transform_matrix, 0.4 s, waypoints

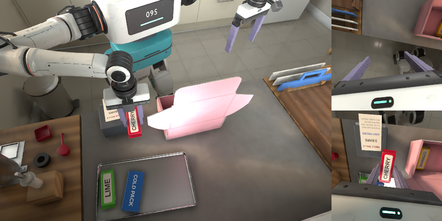R 400 -239 881, 1 0 -100, 37 93 0, 45. L 353 308 966, 0 0 -100, 0 -100 0, 128. Base. Camera 752 -346 1473, -46 32 -83, 55 83 2
right matrix: -0.929 0.369 0.011 0.400 0.369 0.929 0.001 -0.239 -0.010 0.005 -1.000 0.881; gripper: 0.045
left matrix: 1.000 0.001 0.000 0.353 0.001 -1.000 0.001 0.308 0.000 -0.001 -1.000 0.966; gripper: 0.128
base: 0.000 0.000 0.000

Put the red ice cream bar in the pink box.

right matrix: -0.939 0.344 -0.003 0.395 0.344 0.939 -0.002 -0.129 0.002 -0.003 -1.000 0.887; gripper: 0.041
left matrix: 1.000 0.001 0.000 0.354 0.001 -1.000 0.000 0.308 0.000 0.000 -1.000 0.966
